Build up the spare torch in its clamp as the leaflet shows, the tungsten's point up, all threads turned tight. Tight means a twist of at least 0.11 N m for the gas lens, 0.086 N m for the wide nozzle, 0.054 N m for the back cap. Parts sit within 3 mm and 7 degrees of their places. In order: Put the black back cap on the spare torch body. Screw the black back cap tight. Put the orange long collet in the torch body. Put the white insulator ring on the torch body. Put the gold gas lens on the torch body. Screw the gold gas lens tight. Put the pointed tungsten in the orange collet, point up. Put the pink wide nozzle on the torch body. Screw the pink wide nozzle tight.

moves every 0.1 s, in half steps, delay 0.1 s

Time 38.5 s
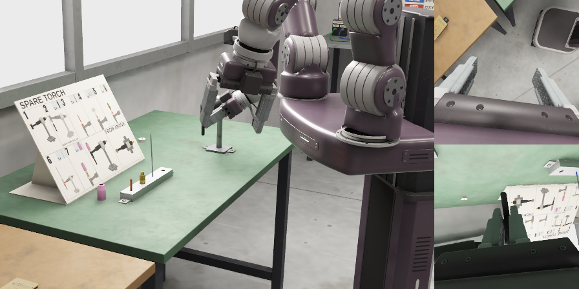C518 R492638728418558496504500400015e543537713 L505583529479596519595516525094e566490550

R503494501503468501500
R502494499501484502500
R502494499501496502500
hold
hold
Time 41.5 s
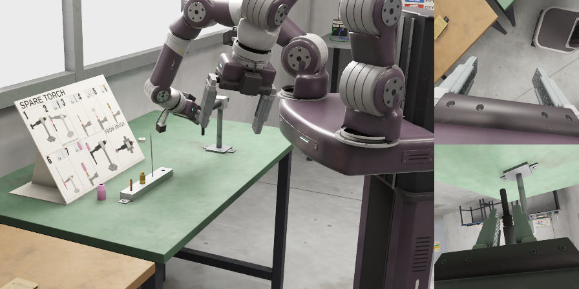C518 R491636728561557555434499575025e491544679 L505583528479596519595516525094e566490551

R502500499500560500500
R503500501500544500500
R503498501501524502500
hold
R502498499
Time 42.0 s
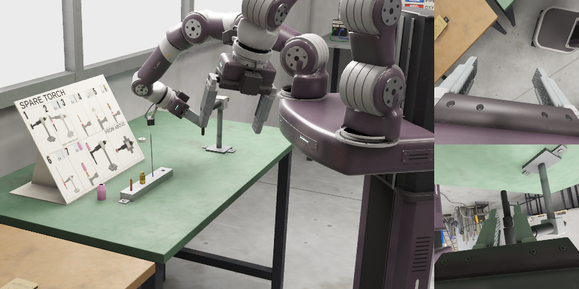C518 R491637728578558524471500596025e490557689 L505583528479596519595516525094e566490551

R502498499500500500500
hold
R503498501500500500485
R502498499500490500500
R502498499500476500500
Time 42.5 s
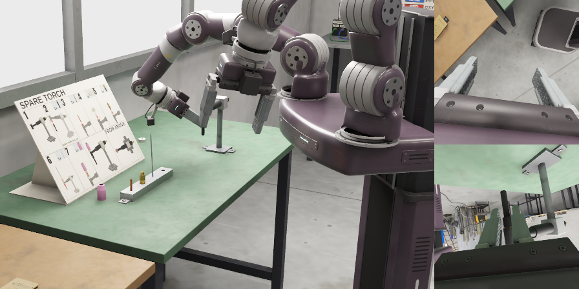C518 R491637728578558524471500596015e490557689 L505583528479596519595516525094e566490551

R502498499502458499500
R502498499502444499500
R502498499500434500500
R502496499500428500500
R502496499500426500500
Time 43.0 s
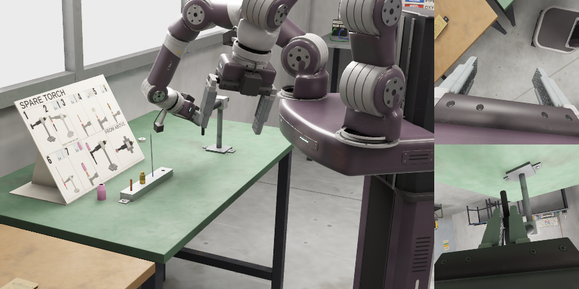C518 R491637728556557560428498569015e490546680 L505584528479596519595516525094e566490551

R502496499499426498500
R502496499501426497500
R503496501501428497500
R503496501501428497500
R503496501501428497500
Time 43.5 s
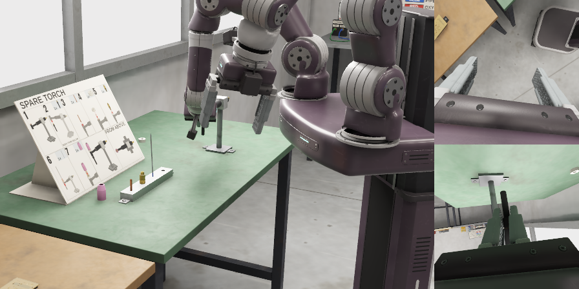C518 R491637728507557582400499509015e499537675 L505583528479596519595516525094e566490551

R503496501501428497500
R503496501500428500500
R503496501500426500500
R503496501500426500500
R501496502500428500500
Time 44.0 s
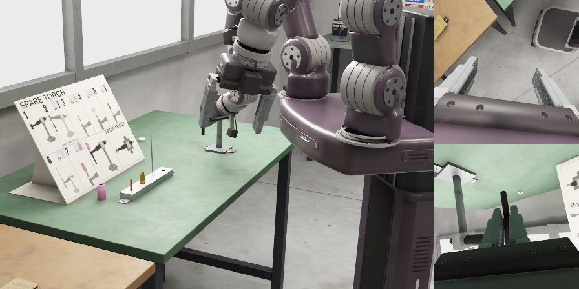C518 R491637728450557565421500439015e518535692 L505583528479596519595516525094e566490551

R500496500503428501500
R500496500503426501500
R500496500503426501500
R502496499503430501500
R503496501503438501500
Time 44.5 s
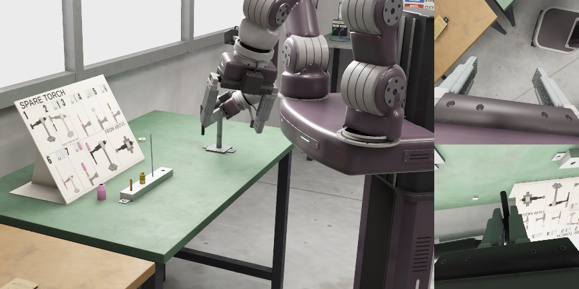C518 R491637728419557514482500402015e541536710 L506583529479596519595516525094e566490550

R503496501503452501500
R503496501503466501500
R503496501501480502500
hold
hold
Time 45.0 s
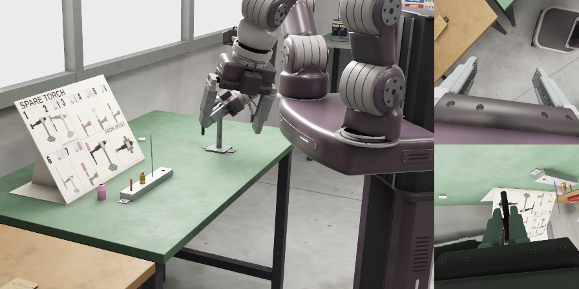C518 R491637728421558480525500403014e543539717 L505583528479596519595516525094e566490550

R502496499501516502511
R502496499501534502500
R502496499500550500500
R499498498500566500500
R497498495500582500500
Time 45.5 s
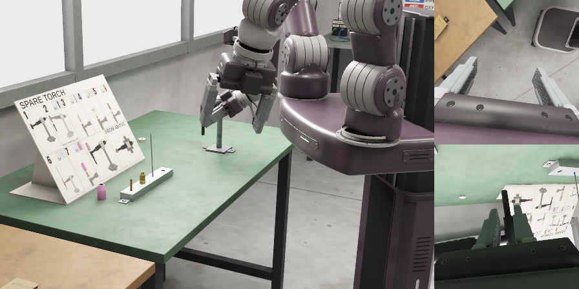C518 R491637729418557505495500400025e543537714 L506583528479596519595516525094e566490551

R499500496500592500500
R503502498500596500500
R504502499502596499500
R504500499503596498500
R502496499502596499500
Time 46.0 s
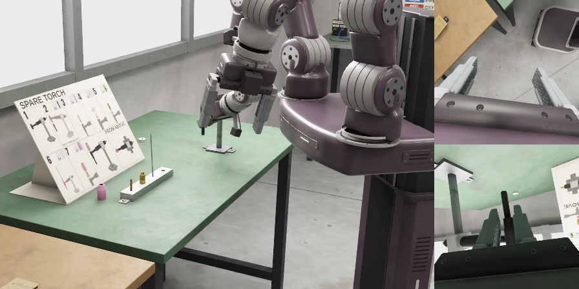C518 R491637729451557566420500440025e522535695 L505583528479596519595516525094e566490551

R501494497502598499500
R499496496503600501500
R498498494501600502500
R497500495499600503500
R496502498498600501500
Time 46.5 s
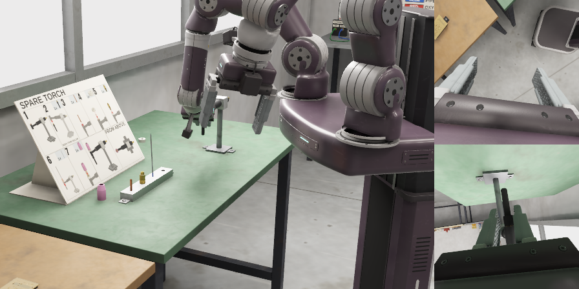C518 R492636729516556581402499519025e498537675 L505584528479596519595516525094e566490551

R499502498498600501500
R501500497498590501500
R501500497498578501500
R502500499500560500500
R503500501500544500500
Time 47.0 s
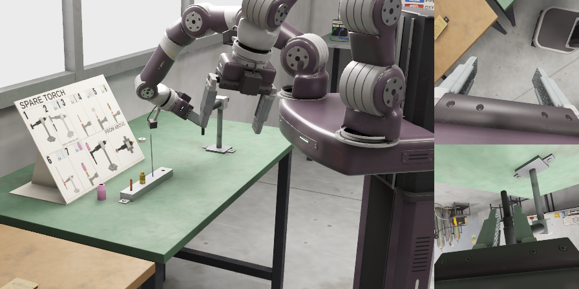C518 R491637728574558535457500590025e490551684 L505583528479596519595516525094e566490551

R503498501501524502500
hold
R502496499502502499500
hold
hold
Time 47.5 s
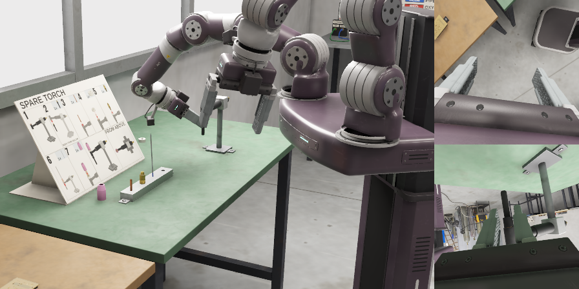C518 R491637728578558523472499596025e490558689 L505583528479596519595516525094e566490551

hold
hold
R502500499
hold
R503500501
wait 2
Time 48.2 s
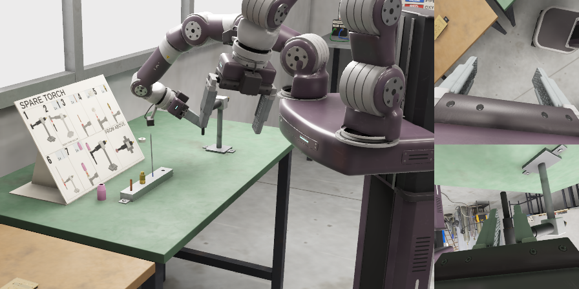C518 R491637728579557523472499596025e490558689 L505583528479596519595516525094e566490551

hold
R502498499500486500483
R501498497500470500500
R500496500501454502500
R500496500500442500500
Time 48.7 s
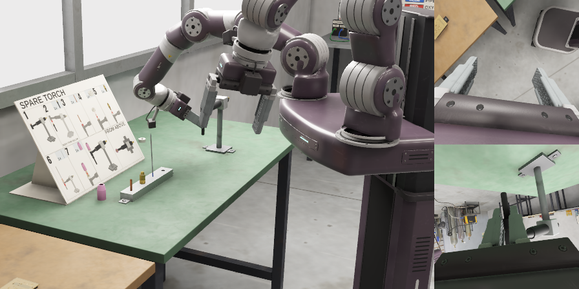C518 R491638728574557535457499590014e489555687 L505583528479596519595516525094e566490551

R500496500500432500494
R500494500500426500500
R500494500502426499500
R500494500502428499500
R501494502501426497500
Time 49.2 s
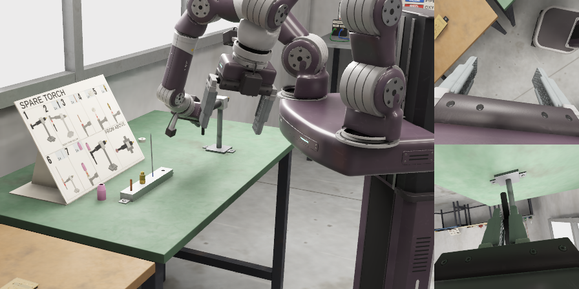C518 R491638728534557575409498542014e493541676 L505584528479596519595516525094e566490551

R503494501501426497500
R501494502502428499500
R503494501502430499500
R502494503502428499500
R502494503500428500500
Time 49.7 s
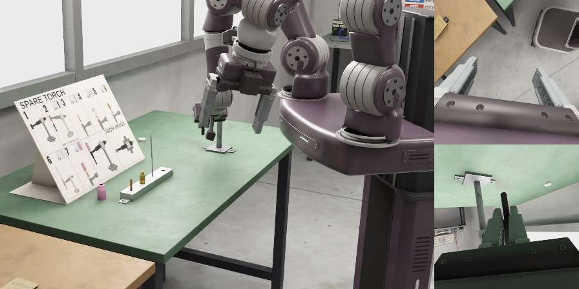C518 R491638728480557580403499476014e506536679 L505583528479596519595516525094e566490551

R501496502500428500500
R501496502503428501500
R500494500501426502500
R500494500501426502500
R500494500503426501500
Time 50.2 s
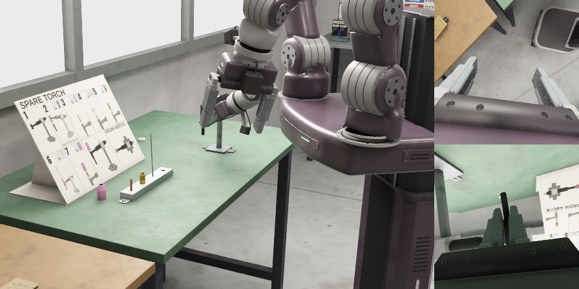C518 R491637728429558540450499413015e531535701 L506583529479596519595516525094e566490551

R500494500504426502500
R500494500504430502500
R502494499504440502500
R503496501504454502500
R503496501503468501500
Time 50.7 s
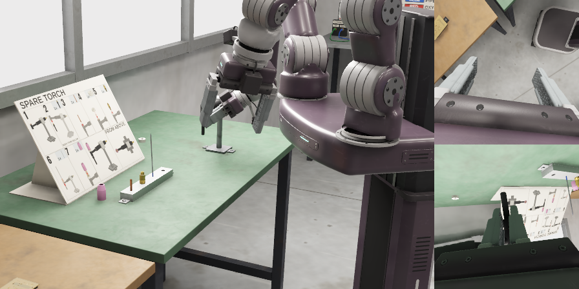C518 R491637728419557488514500401015e543538715 L505583528479596519595516525094e566490550

R502496499503484501500
hold
hold
R502496499500498500514
hold
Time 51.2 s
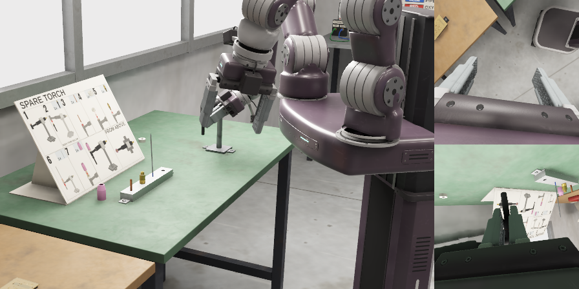C518 R491637728421558480524501403019e543539717 L505583528479596519595516525094e566490550

hold
hold
R504496502
R513496505
R523496506
R532498504
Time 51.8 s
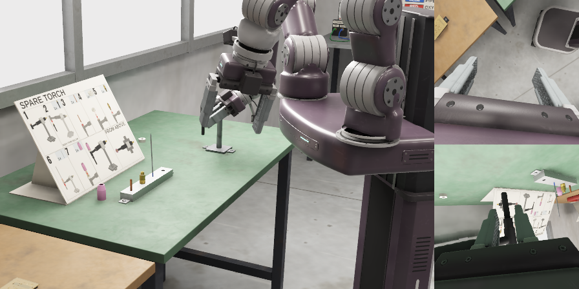C518 R492637728421558480525500403028e544539717 L505583528479596519595516525094e566490551

R538498505500502500500
R540498499500512500500
R538498488500524500500
R523498462500532500500
R504498436500536500500
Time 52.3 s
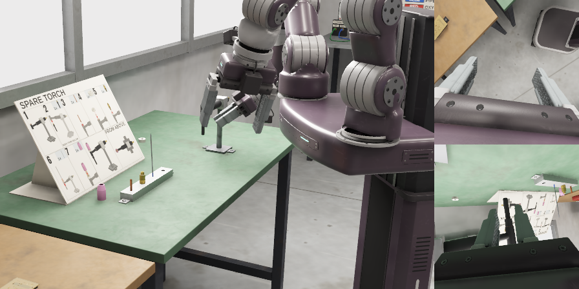C518 R503637729419557488515501401028e552538717 L506583528479596519595516525094e566490551

R482498415500536500500
R463500401500532500500
R453502397499524498500
R449504399499518496500
R443506401499510491500
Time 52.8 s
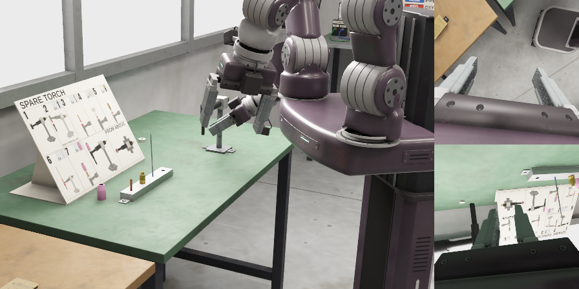C518 R496637706419558513485500401028e542536705 L506583528479596519595516525094e566490551

R439506401498504487500
R435506404497500485500
R433508403496496483500
R429512405496492481500
R426514408495488479500
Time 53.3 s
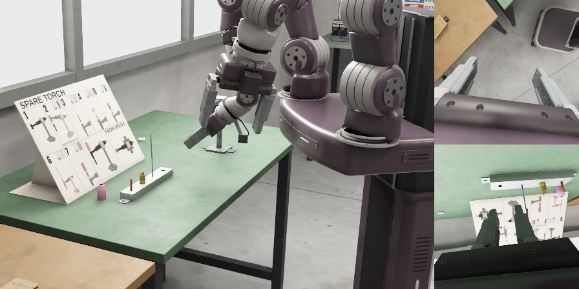C518 R479640679428568515481501402028e511533675 L505583528479596519595516525094e566490551

R424516412497482478500
R420520417497478478500
R420528424497478478500
R423534434500480478500
R435540455500484486500
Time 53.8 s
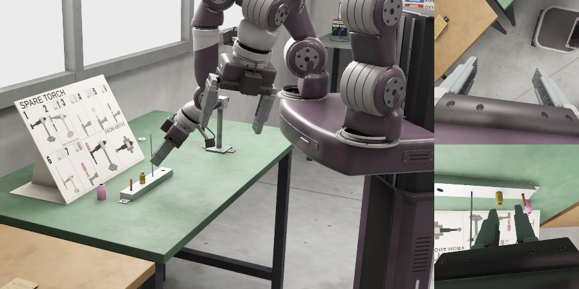C518 R457646655442582503496500400028e500531653 L505583528479596519595516525094e566490551

R450540474499490491500
R469534490
R483526500
R488520504
R490516502
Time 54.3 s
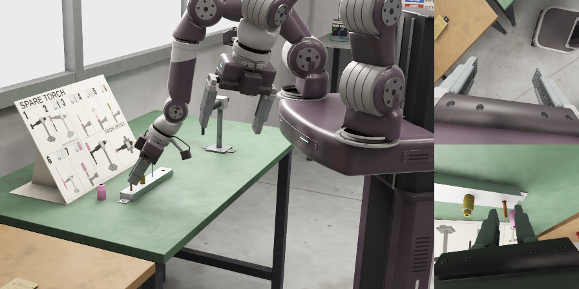C518 R444657647450586498504500400028e492540649 L505583528479596519595516525094e566490551

R494510502
hold
hold
hold
R503498501
R503498501500500500472
